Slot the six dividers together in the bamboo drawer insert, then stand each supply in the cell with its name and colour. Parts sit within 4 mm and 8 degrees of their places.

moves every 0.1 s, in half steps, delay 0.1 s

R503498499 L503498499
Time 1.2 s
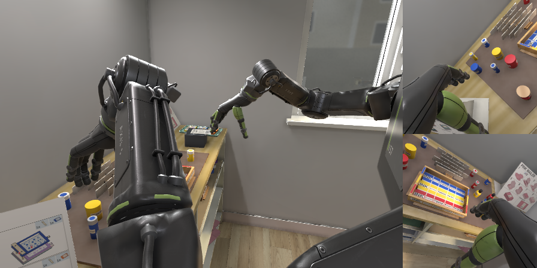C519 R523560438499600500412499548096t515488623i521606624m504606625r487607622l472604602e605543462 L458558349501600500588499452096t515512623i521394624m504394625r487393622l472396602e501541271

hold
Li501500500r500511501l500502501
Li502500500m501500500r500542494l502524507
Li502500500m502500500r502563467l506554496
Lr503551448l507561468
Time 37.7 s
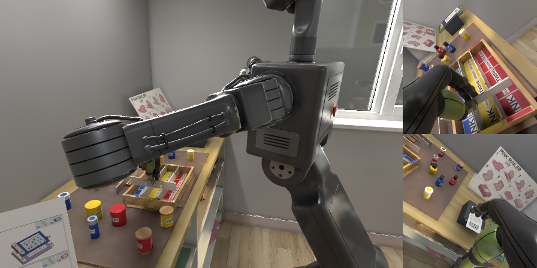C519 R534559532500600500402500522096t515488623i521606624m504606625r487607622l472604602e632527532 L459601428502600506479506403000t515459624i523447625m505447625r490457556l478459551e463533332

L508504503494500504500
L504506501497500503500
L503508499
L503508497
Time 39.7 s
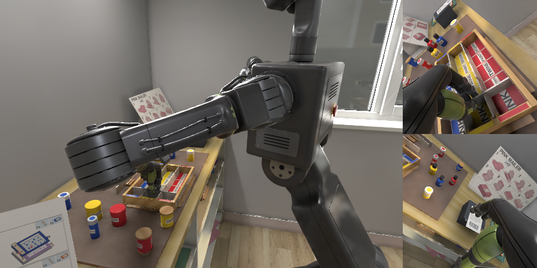C519 R534559532500600500402500522096t515488623i521606624m504606625r487607622l472604602e632528532 L459612428504600501479502402000t515459624i523447625m505447624r490457556l478459551e461538336

hold
hold
L501504498t500486495m500507497
L501500498t500494498i499504499m500503499
L501498498t500501500i500499500m500499500
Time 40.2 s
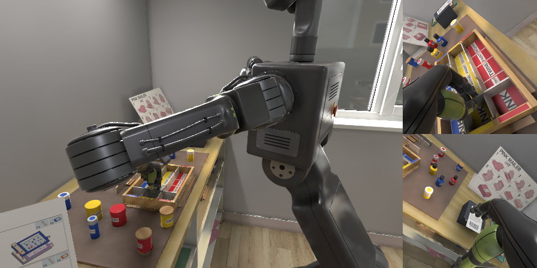C519 R534559532500600500402500522096t515488623i521606624m504606625r487607622l472604602e632528532 L459612429503600501479502402000t514460624i523447625m506447625r490457556l478459551e461538336

L501494498t500502500i500497500m500498500e497490501
L501482498t500504500i500496500m500496500
L498468499500496500500i500496500m500496500
L485456506500486500500i500496500r500500501l500500501
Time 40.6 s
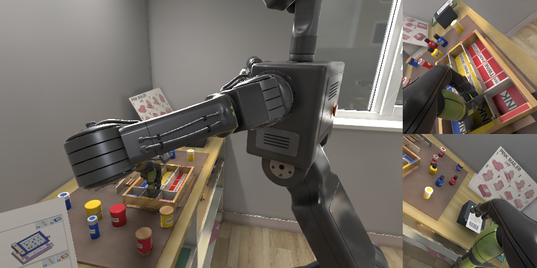C519 R534559532500600500402500522096t515488623i521606624m504606625r487607622l472604602e632527532 L459610429504600501479502402003t514462624i523444625m506444625r490457556l478459551e461536336

L467450516500474500500t500502500m500498500r500501504l500501504
L444460530499456502500t501502500r500503505l501503504
L425478540499442502500r500502506l501502505
L415490546499434502500m501499500r500500504l500500503
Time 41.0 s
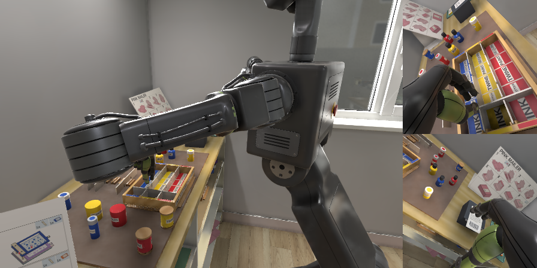C519 R534559532500600500402500522096t515488623i521606624m504606625r487607622l472604602e632527532 L452602432503600501498501400010t514465624i523440625m506441625r490459559l478460554e460534336

L412496549499432502500r500500504l500500503
L413498547501432503500
L413502545499432502500l501500502e478512565
L411502546499430502500r500500502
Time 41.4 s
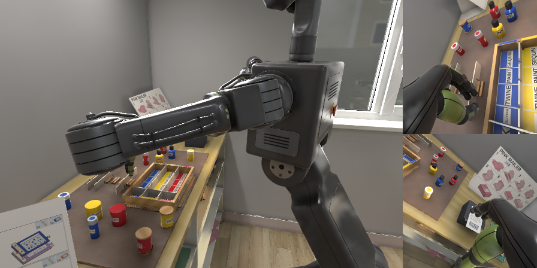C519 R534559532500600500402500522096t515488623i521606624m504606625r487607622l472604602e632527532 L431601444501600501551500414011t515466624i523440625m507440625r490460565l478461558e455537351

L410500548499432502500
L413502547499432502500t500501501l500500501
L413504545499432502500
L421508541499438502500
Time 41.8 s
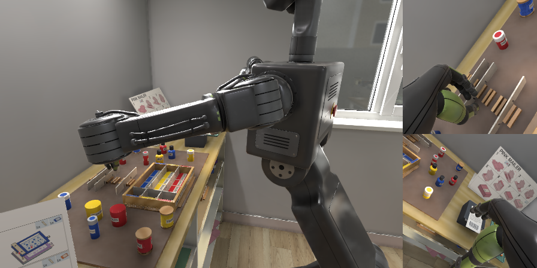C519 R534559532500600500402500522096t515488623i521606624m504606625r487607622l472604602e632527532 L411602454500600501587500450012t515467624i523440625m507440625r490460566l479461559e452541371

L436512534500450500500e505508599
L460520518500468500500
L481524506499484502500
L496518499
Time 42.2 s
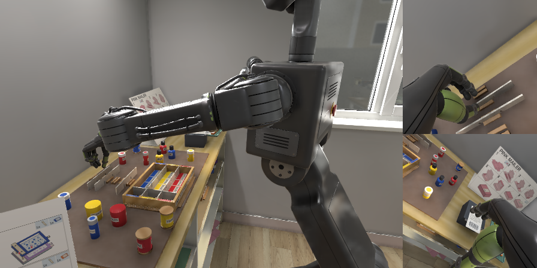C519 R534559533500600500402500522096t515488623i521606624m504606625r487607622l472604602e632527532 L399605460500600500598500480012t515467625i523440625m507440625r490460566l479461560e453543385

hold
hold
hold
L501508498
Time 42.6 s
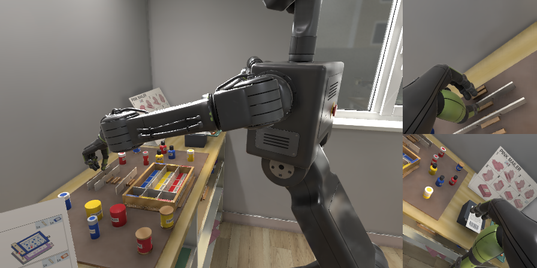C519 R534559532500600500402500522096t515488623i521606624m504606625r487607622l472604602e632527532 L398606461499600500598501481012t515467625i523440625m507440625r490460566l479461560e454543386

L501516498499500497500
L503524497
L503528497t500494500i501505500m500504501
L501524498
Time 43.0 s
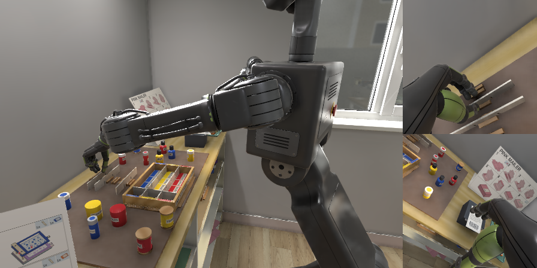C519 R534559532500600500402500522096t515488623i521606624m504606625r487607622l472604602e632527532 L399611460501600499598499481012t515467625i523440625m507440625r490460566l479461560e454546387

L501512498t500494500i500506500m500505500
L501506498t500494500i500506500m500506500
L501504496t500496499i499502499m500503499
Lt501488495i498505497m499505497r500500498l500500498
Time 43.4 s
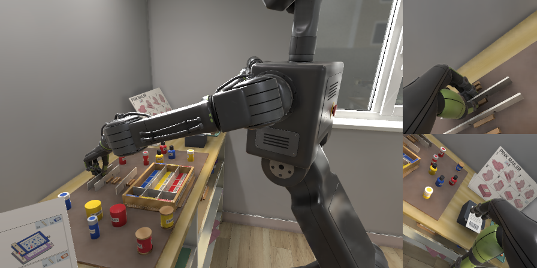C519 R534559532500600500402500522096t515488623i521606624m504606625r487607622l472604602e632527532 L398613461500600500598499481000t515461625i524446626m507445626r490460566l479461560e455547388

Lt502481491i498508496m499507495r500500497
Lt502480491i498510496m499509495l501500497
Lr500500497
L501496496t502482493r500500497l501499497
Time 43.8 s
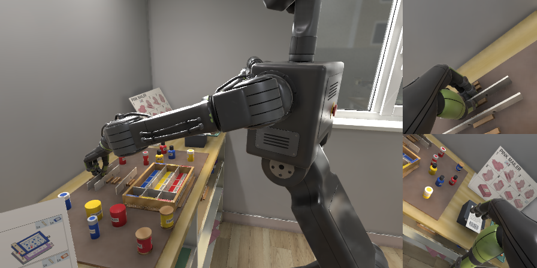C519 R534559532500600500402500522096t515488623i521606624m504606625r487607622l472604602e632527532 L399614461500600500598500481000t515459624i524446625m506446625r490460564l479461557e455547388

L501484498
L501464498r500500497l500500498
L508440496500506500500l500500498
L518428491502514501500r499500497l500500498e484462465
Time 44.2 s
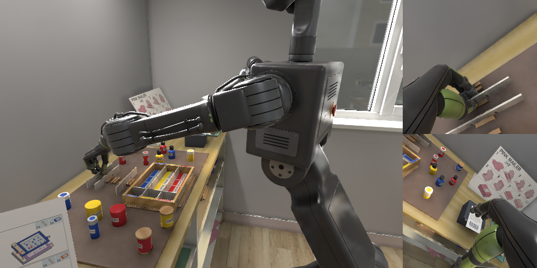C519 R534559532500600500402500522096t515488623i521606624m504606625r487607622l472604602e632527532 L399609461501600500598499480000t515459624i524447625m506446625r491460560l479460554e454544386

L542436480502532501500
L569456470501550503500r500499498l500499498
L588474464501562503500
L597488461502570501500
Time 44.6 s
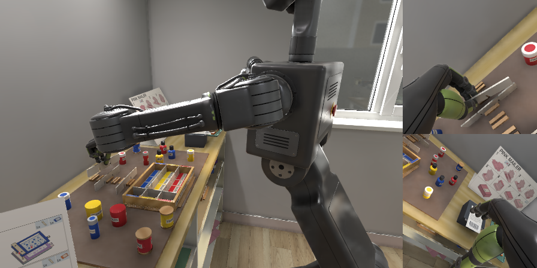C519 R534559532500600500402500522096t515488623i521606624m504606625r487607622l472604602e632527532 L410598456499600500589501454000t515459624i524447625m506446625r490459557l479459552e452538368

L601496462502574501500r499499499l500499499
L601500462502574501500
L602500460502574501500e516478427
L599498461503574499500r500498499e516478440
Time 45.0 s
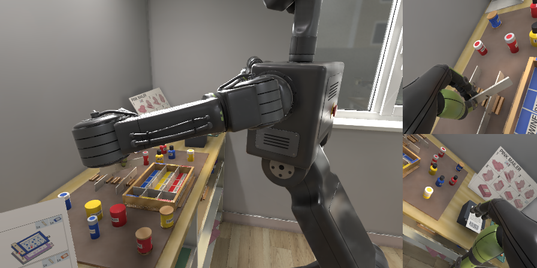C519 R534559532500600500402500522096t515488623i521606624m504606625r487607622l472604602e632527532 L431597448499600502553502415000t515459624i524447625m506446625r490458556l478458551e455536350

L599498461503574499500e517486449
L597500463503572499500e516492459
L589506467503566499500e512496470
L575514470503556499500e508500482
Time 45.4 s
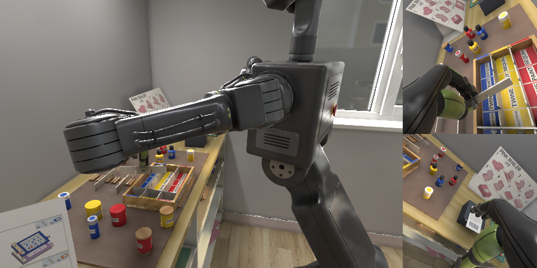C519 R534559532500600500402500522096t515488623i521606624m504606625r487607622l472604602e632527532 L450597441500600504508504400000t515459624i524447625m506446625r490457556l478458551e458534342

L549524480503536499500
L522528491501518498500
L508520496
hold
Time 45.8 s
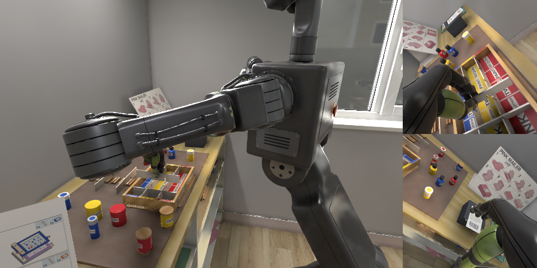C519 R534559532500600500402500522096t515488623i521606624m504606625r487607622l472604602e632527532 L461602437502600505479505402000t515459624i524447625m506446625r490457556l478458551e459535340

hold
hold
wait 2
L503500499497496503500
L504502501495494509500
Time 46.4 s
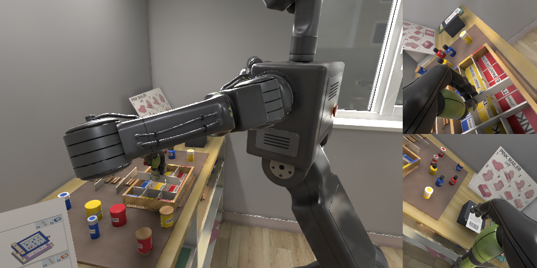C519 R534559532500600500402500522096t515488623i521606624m504606625r487607622l472604602e632527532 L461602437502600505480505402000t515459624i524447625m506446625r490457556l478458551e459535340

L504506501
L502508501499498504500
L501508498
L503504497
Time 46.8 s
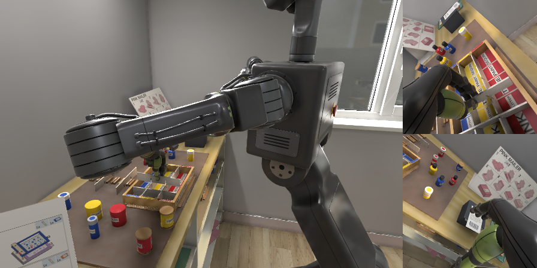C519 R534559532500600500402500522096t515488623i521606624m504606625r487607622l472604602e632527532 L462604437498600502482502402000t515459624i524447625m506446625r490457556l478458551e458535341

L503506497
L503508497
L501508498501500498500
L500510500499500496500
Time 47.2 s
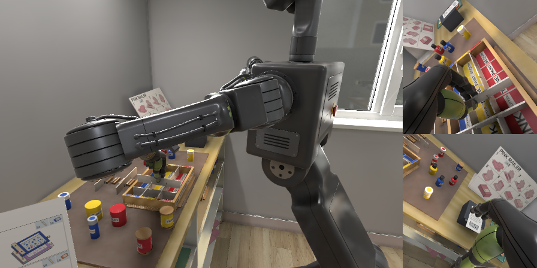C519 R534559532500600500402500522096t515488623i521606624m504606625r487607622l472604602e632527532 L462606437498600502482502402000t515459624i524447625m506446625r490457556l478458551e458536341

L498510499500500494500
L498510499500500494500
L500510500
L501510498
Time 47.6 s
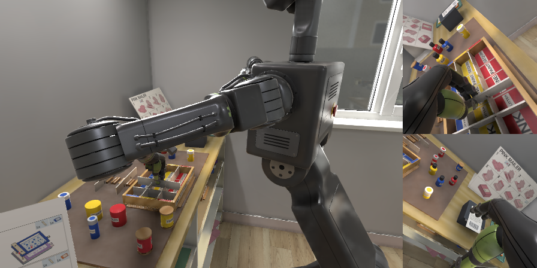C519 R534559532500600500402500522096t515488623i521606624m504606625r487607622l472604602e632527532 L461608437502600502482502402000t515459624i524447625m506446625r490457556l478458551e458537342

L501510498
L501510498498500499500
L501510498
L501512498
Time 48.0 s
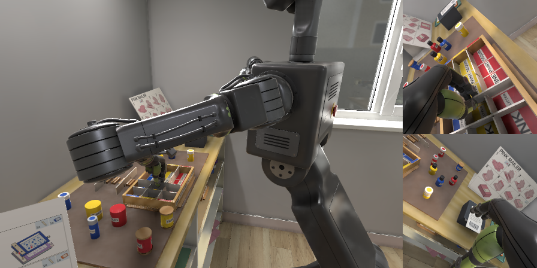C519 R534559532500600500402500522096t515488623i521606624m504606625r487607622l472604602e632527532 L461611437503600501482502402000t515459624i524447625m507446625r490457556l478458551e458538343

L501512498
L501510498
L503508499
L503508499
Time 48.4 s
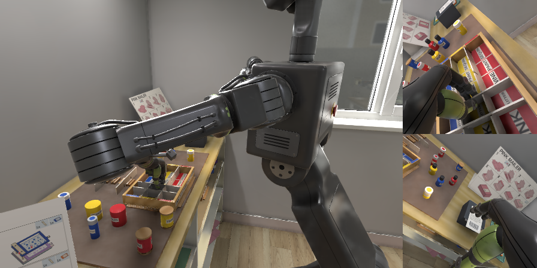C519 R534559532500600500402500522096t515488623i521606624m504606625r487607622l472604602e632527532 L461613437503600501482502402000t515459624i524447625m506446625r490457556l478458551e458539343

L501508498
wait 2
L501504498t502487495i498507497m499506497
L501502498t501496499i499502499m500502499
L501498498t500501500i500499500m500499500
L501494498t500503500i500497500m500497500
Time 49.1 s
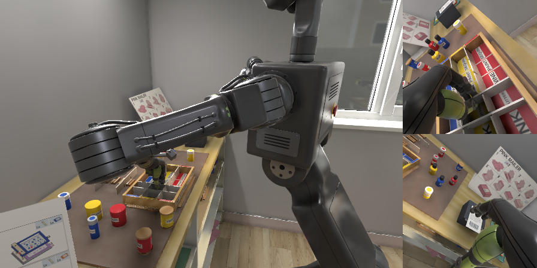C519 R534559532500600500402500522096t515488623i521606624m504606625r487607622l472604602e632527532 L461613437503600501482501402000t515460624i524446625m507445625r490457556l478458551e458539343

L501482498t500505500i500495500m500495500
L501468498500498500500t500506500i500494500m500494500r500501502l500501501
L489456503500490500500i500496500m500497500r500502506l501502505
L473450510502478501500r500502504l500502504
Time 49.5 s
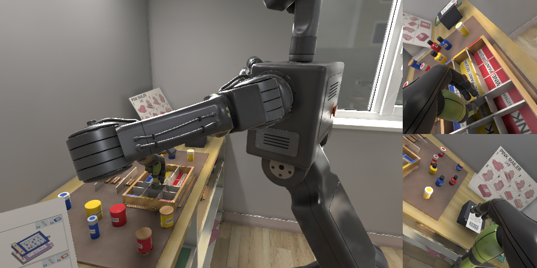C519 R534559532500600500402500522096t515488623i521606624m504606625r487607622l472604602e632527532 L460607438503600501485501401012t515466624i524440625m506439625r490458558l478459552e458537342

L452460518500460500500r500502506l501501506e494480506
L432474526500444500500r500501505
L422488531500436500500l501501504
L420498530500434500500r500500502l500500502
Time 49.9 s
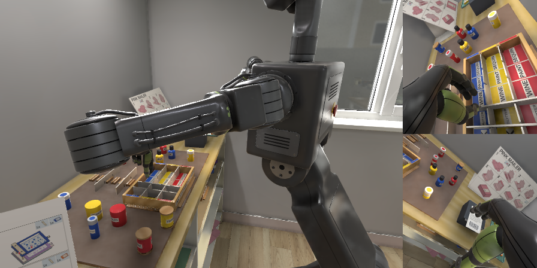C519 R534559532500600500402500522096t515488623i521606624m504606625r487607622l472604602e632527532 L447601443502600502523501403012t515467624i524440625m506440625r490460565l479461558e456535345

L420500530500434500500r500500501l500500501
L418500530497432501500r500500501
L420500530497432501500
L420502532499432502500
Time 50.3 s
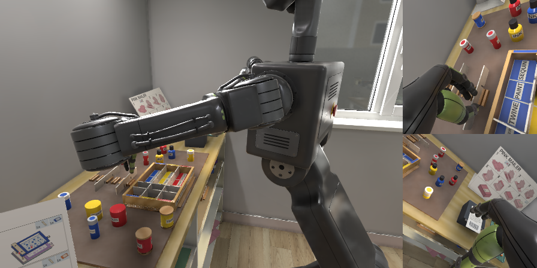C519 R534559532500600500402500522096t515488623i521606624m504606625r487607622l472604602e632527532 L431602449502600501561500421012t515467624i524440625m506440625r490460566l479461559e454538353

L418502532500432500500e489510578
L420502530500434500500
L428506527497440501500
L440514522497448501500
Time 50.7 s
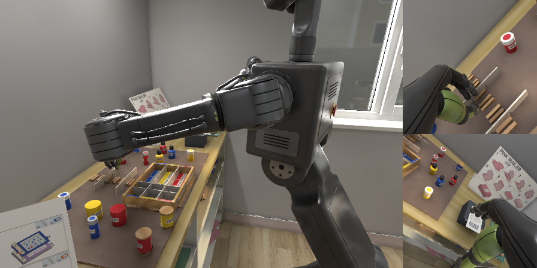C519 R534559532500600500402500522096t515488623i521606624m504606625r487607622l472604602e632527532 L412603457501600501593499464012t515467624i524440625m506440625r490460566l479461559e452541373

L462520513500468500500
L484524503500486500500
L496516499
hold
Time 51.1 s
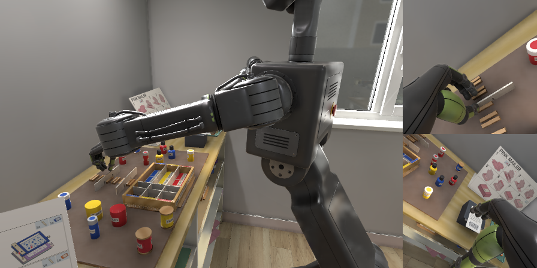C519 R534559532500600500402500522096t515488623i521606624m504606625r487607622l472604602e632527532 L406607459501600500598499479012t515467624i524440625m506440625r490460566l479461559e453544380

hold
hold
L503508499
L503516497499498502500
L501524496
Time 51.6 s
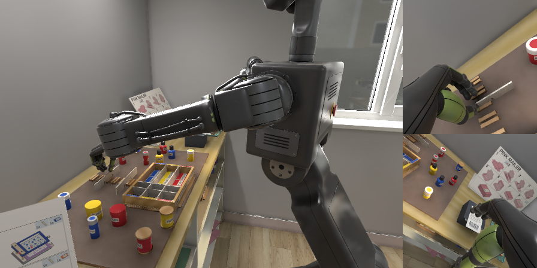C519 R534559532500600500402500522096t515488623i521606624m504606625r487607622l472604602e632527532 L406608459501600500598499479012t515467624i524440625m506440625r490460566l479461559e453544381

L501526498t500495500i500504500m500504500
L501522498
L501512498i500504500m500504500
L501506496t500496500i500504500m500504500
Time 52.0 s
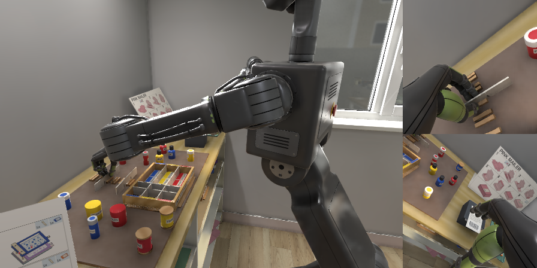C519 R534559532500600500402500522096t515488623i521606624m504606625r487607622l472604602e632527532 L406613459500600500598500480005t515463624i524443625m506443625r490460566l479461559e454547382

L501504496t500496500i500504500m500504500
Lt500496500i500505500m500504500
L503500499t500497498i500501499m500501499
Lt501489496i499504498m499504498r500500498l500500498
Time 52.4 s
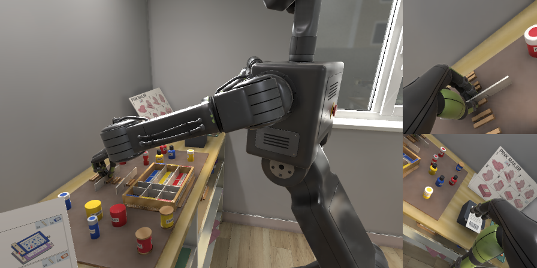C519 R534559532500600500402500522096t515488623i521606624m504606625r487607622l472604602e632527532 L406614459500600500598500480000t515461625i524446626m507446626r490460566l479461559e454548382

Lt502482492i498507496m499507495r500500497
Lt502481492i498509496m499508495r500500497l501500497
Lm500509496r500500497
Lt502483493r500500497l501499498
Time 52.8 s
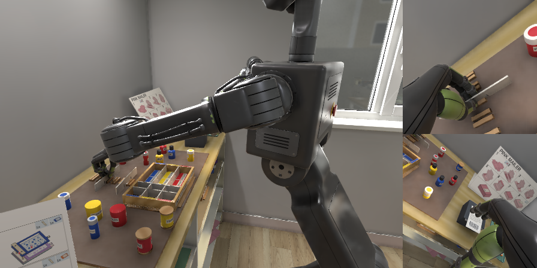C519 R534559532500600500402500522096t515488623i521606624m504606625r487607622l472604602e632527532 L407614459500600500598500480000t515459623i524446625m506446624r490460563l479461557e454548382

Lr500500497l501499498
Lr500500497l500500498
Ll500500498
Lr500499497l500500498
